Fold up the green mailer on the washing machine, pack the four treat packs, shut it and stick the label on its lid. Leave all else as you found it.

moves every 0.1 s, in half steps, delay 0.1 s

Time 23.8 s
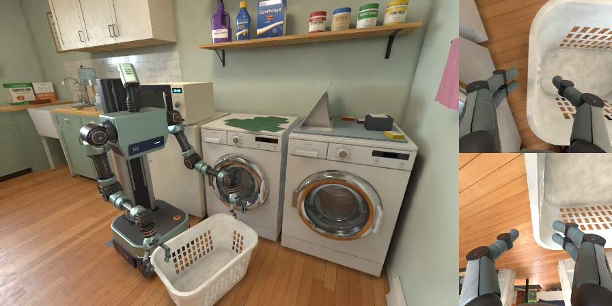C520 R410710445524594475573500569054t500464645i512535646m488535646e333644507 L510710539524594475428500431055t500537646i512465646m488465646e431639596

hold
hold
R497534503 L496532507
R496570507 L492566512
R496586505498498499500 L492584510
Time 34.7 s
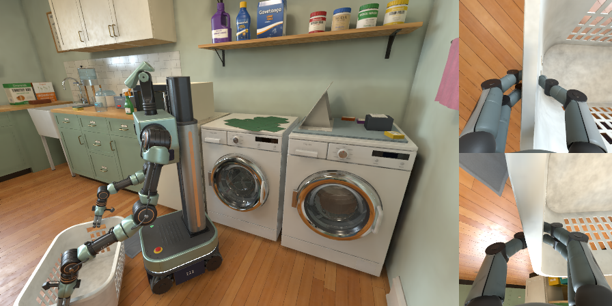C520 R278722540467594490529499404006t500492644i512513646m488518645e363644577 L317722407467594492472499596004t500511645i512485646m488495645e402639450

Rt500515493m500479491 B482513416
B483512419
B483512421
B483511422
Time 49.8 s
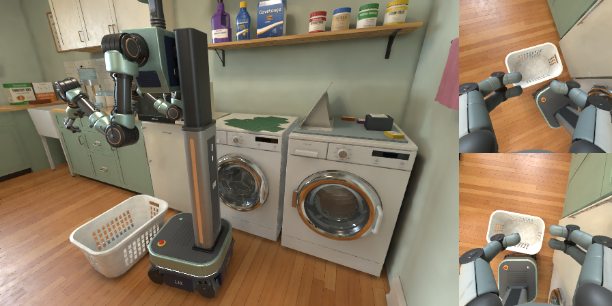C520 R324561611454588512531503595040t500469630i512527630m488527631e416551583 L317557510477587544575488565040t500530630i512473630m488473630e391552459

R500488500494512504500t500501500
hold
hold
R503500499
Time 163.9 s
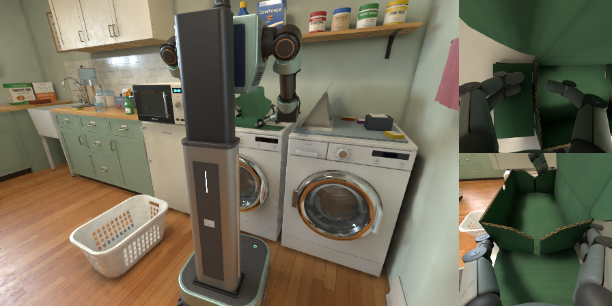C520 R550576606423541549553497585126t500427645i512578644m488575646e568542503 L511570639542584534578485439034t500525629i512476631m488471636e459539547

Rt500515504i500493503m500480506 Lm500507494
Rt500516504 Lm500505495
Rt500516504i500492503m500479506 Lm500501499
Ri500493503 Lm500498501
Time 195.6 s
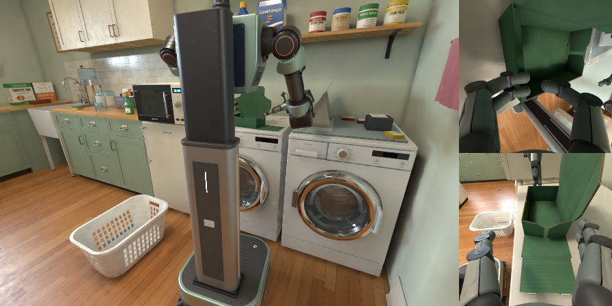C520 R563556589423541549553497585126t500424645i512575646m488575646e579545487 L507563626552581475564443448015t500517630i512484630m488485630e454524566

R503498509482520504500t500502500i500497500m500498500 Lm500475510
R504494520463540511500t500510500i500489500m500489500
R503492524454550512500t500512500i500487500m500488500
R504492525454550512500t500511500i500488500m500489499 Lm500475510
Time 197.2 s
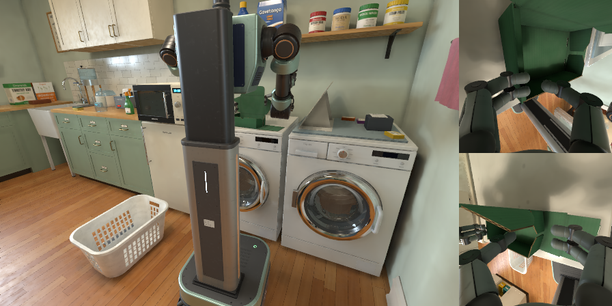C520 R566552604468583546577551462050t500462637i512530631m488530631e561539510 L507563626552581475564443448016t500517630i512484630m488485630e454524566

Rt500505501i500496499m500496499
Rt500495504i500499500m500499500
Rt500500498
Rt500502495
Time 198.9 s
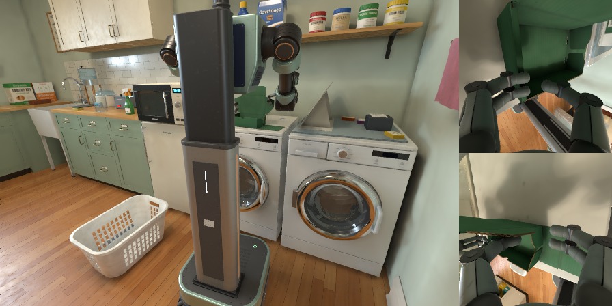C520 R574552616467582546577552463040t500471630i512528631m488528630e569530519 L507563626552581475564443448016t500517630i512484630m488485630e454524566

R503500503
R487500468
R480500451t500500499
R481504449499500497500
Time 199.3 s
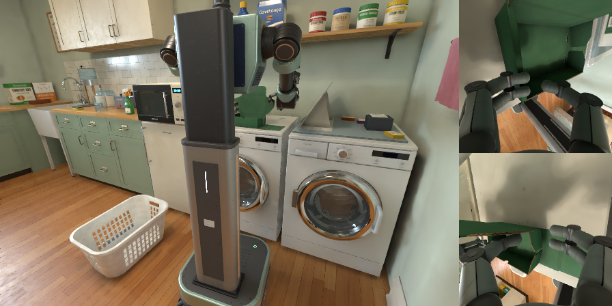C520 R575552617467582546577551463039t500471630i512528631m488528630e569529519 L507563626552581474564443448016t500517630i512484630m488485630e454525566

R494528443493502489500
R508552433485506480500t500500501 L503524492
R516564427481508475500t500500501 L503516492
R519568424480508472500 L503508492
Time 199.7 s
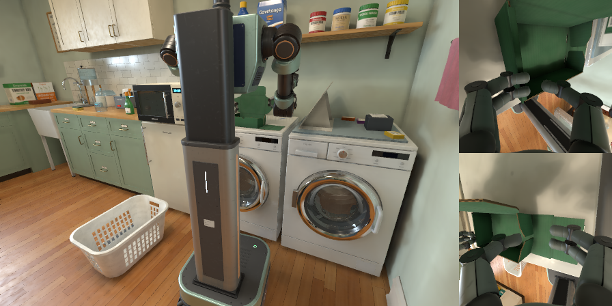C520 R574558604475587543580543459039t500471629i512528631m488528630e564538510 L507563626552581474564443448016t500517630i512484630m488485630e454524566

R516562432483508475500 L500500494
R513554441485506480500 L500496494m500477508
R508530465489504488500 Lm500480506
Lm500484505
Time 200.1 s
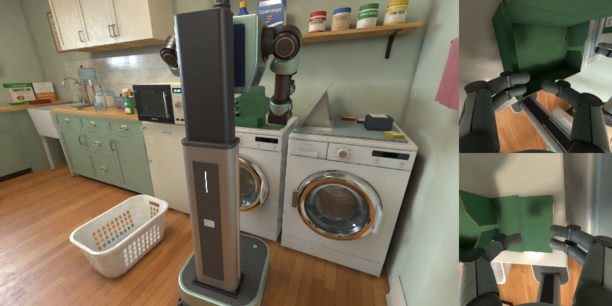C520 R578571589494594533583523450039t500471630i512528631m488528630e556545500 L508561626553581474564442449020t500517630i512484630m488477635e454525565

Lm500488504
R498500499 Lm500490503
R498500499 L499506497m500492503
L498498499499494497500m500493502
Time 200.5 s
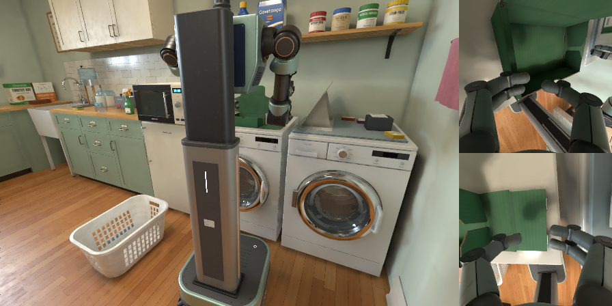C520 R579572588496595531583520449039t500471630i512528631m488528630e555545500 L508561626553581474563442449020t500517630i512484630m488476635e454525565

L498492499499488497500m500495502
L498492499m500498500
Lm500502498
Lm500508496
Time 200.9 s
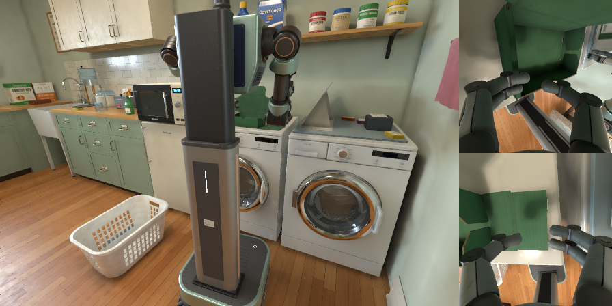C520 R578573588496595530584520449039t500471630i512528631m488528630e555545500 L508560626555580476566441453022t500517630i512484630m488472637e453526564

Lm500510496
Lm500509496
R501500498 L499498497502498501500
R503500499 L501498498 B500501500
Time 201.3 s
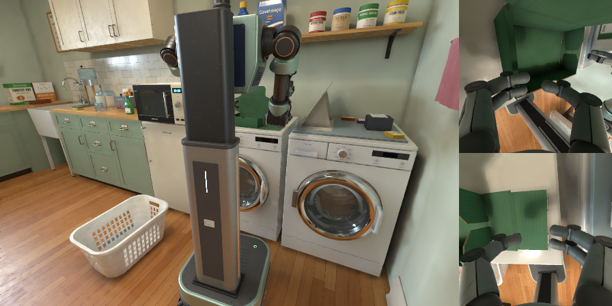C520 R578573588496595530584520449039t500471630i512528631m488528630e555545500 L508560626555580476565441453018t500517630i512484630m488481632e453526564

L503498497 B499502500
R504498499 L505498497 B499503499
R505498497501498498500 L504498495 B499504499
R507498498 L506498496 B499506498
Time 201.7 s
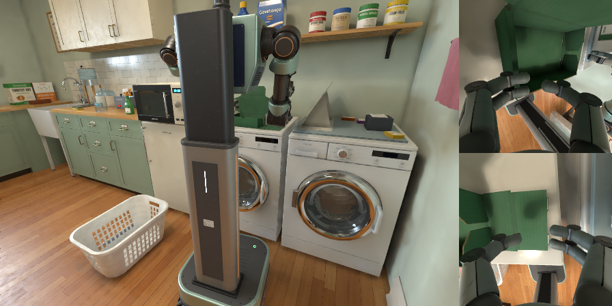C520 R579573588496595530583520449039t500471630i512528631m488528630e555545500 L508560626555580477566441453016t500517630i512484630m488484631e453527564

R509500499 L508500496 B499507498
R511498499 L509498497 B499507498
R511498497 L510498495500498500500 B499507498
R513498498502498501500 L512498496 B498509497
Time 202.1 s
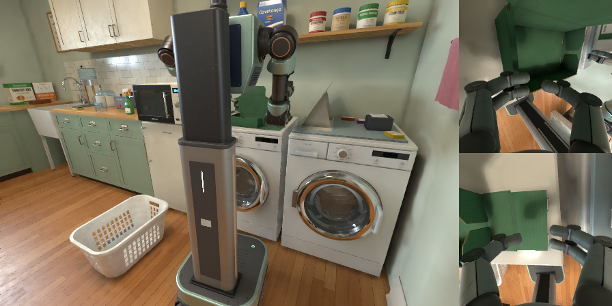C520 R578573588497595531584519449039t500471630i512528631m488528630e554545500 L508560626555580477566442452016t500517630i512484630m488484631e452526565

R513498498 L512498496 B498510497
R515498499500498500500 L513496494500498500500 B498510497
R515498499 L513498494 B498511497
R519498500 L516500495 B498512496
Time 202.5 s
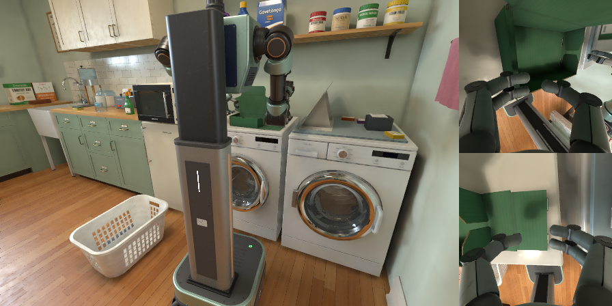C520 R578573588496595531584520449039t500471630i512528631m488528630e554545500 L508560626555580477566442453016t500517630i512484630m488484631e450527565

R519498500500498500500 L516498495500498500500 B498513496
R520498498 L516498495 B497513496
R520498498 L516498495 B497514495
R520498498500498500500 L519496494500498500500 B497515495
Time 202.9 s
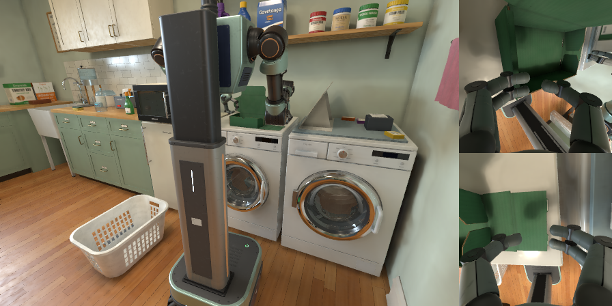C520 R579573588496595531584520449039t500471630i512528631m488528630e553544500 L508560626555580477566442453016t500517630i512484630m488484631e448527566

R522498499 L519498494 B498515496
R523498499500498500500 L519500494500498500500 B497516496
R523498499 L521498494 B497516495
R522498499500498500500 L521498494500498500500 B497516494
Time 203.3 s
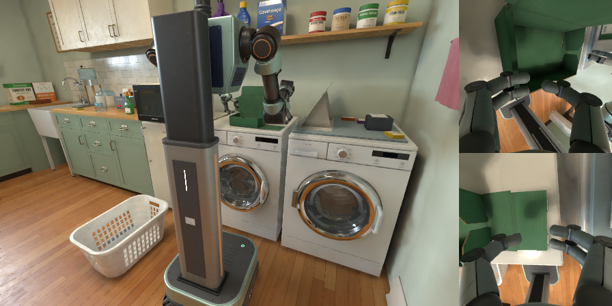C520 R579573588496595530584520449039t500471630i512528631m488528630e552543500 L508560626554581477566442453016t500517630i512484630m488484631e446526567

R523496499 L522496492 B497516495
R526498498502498501500 L520498492500498500500 B497516495
R524498497 L522498492501496498500 B497517495
R523498499500498500500 L521498494 B497517495
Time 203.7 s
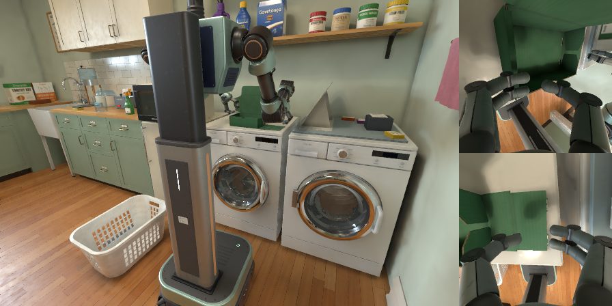C520 R579573588496595531584520449039t500471630i512528631m488528630e550541500 L508560626554581476566442453016t500517630i512484630m488484631e443525568

R523498501 L519498494500498500500 B497517495
R523498499501498498500 L519498494 B497517495
R524498497 L522498492500498500500 B497517495
R524498497500498500500 L521498494 B497517494
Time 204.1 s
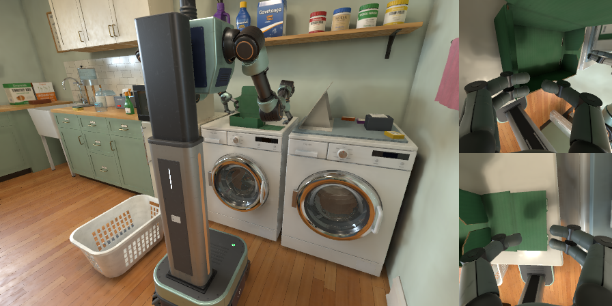C520 R579573588496595531584520449039t500471630i512528631m488528630e547540501 L508560626555580476566441453016t500517630i512484630m488484631e440525569

R523498499500496500500 L521498494 B497516495
R523496501 L521496494500498500500 B497516495
R523498499 L519498494 B497515495
R522498499500498500500 L517498493502498501500 B497515495
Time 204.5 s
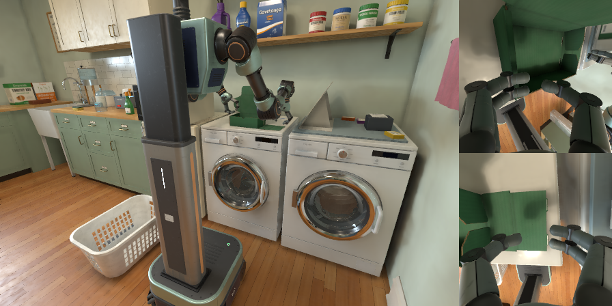C520 R579573588496595531584520449039t500471630i512528631m488528630e545537502 L508560626554580476566441453016t500517630i512484630m488484631e437523571

R520498498 L517498493 B497515496
R520496498 L517498493501498498500 B497514496
R519496500501498498500 L516498495 B498514495
R517498499 L516496497500498500500 B498513496
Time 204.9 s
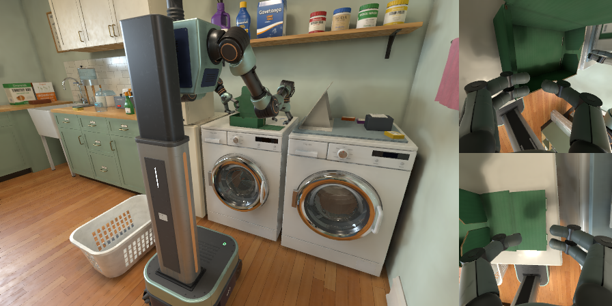C520 R579573587496595531583520449039t500471630i512528631m488528630e542535502 L508560626555580477566442452016t500517630i512484630m488484631e435522571

R517498499500498500500 L516496497500498500500 B498512496
R515498499 L513498494500498500500 B498511497
R516498497 L513498494500498500500 B498511497
R513498498 L510498495 B498510497
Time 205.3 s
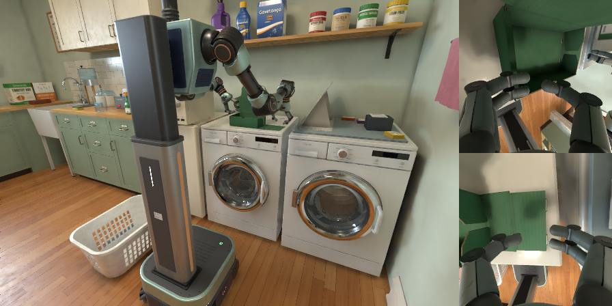C520 R579573588496595531584520449039t500471630i512528631m488528630e539533504 L508560626555580476566441453016t500517630i512484630m488484631e433521573

R511496499500498500500 L509498497 B498509497
R509496499 L509498497500498500500 B498509497
R509498499 L508496496 B498508497
R506498500 L506498496 B499506498
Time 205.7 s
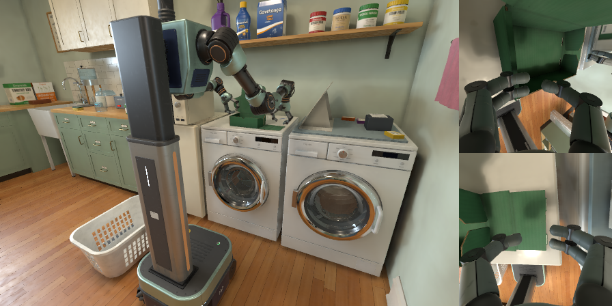C520 R579573587496595530584520449039t500471630i512528631m488528630e537531504 L508560626554580476566442453016t500517630i512484630m488484631e431520574

R506496500 L506498496 B499505499
R507498498 L503498497 B499504499
R505498497 L503498499 B499504499
hold
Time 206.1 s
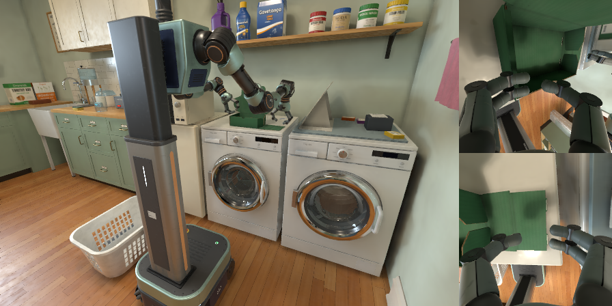C520 R579573588496595531583520449039t500471630i512528631m488528630e536530505 L508560626554580476566442453016t500517630i512484630m488484631e430519575

L499496497 B500502499
R499498497
hold
hold
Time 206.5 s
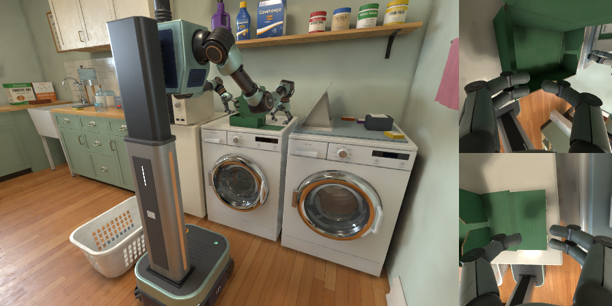C520 R579573587496595531583520449039t500471630i512528631m488528630e535530505 L508560626554580476566442453016t500517630i512484630m488484631e430518575

R504506512500494500500 L499510496
R508516526503488499500 L502522494
R506522521 L502522494
R499526508 L501516496
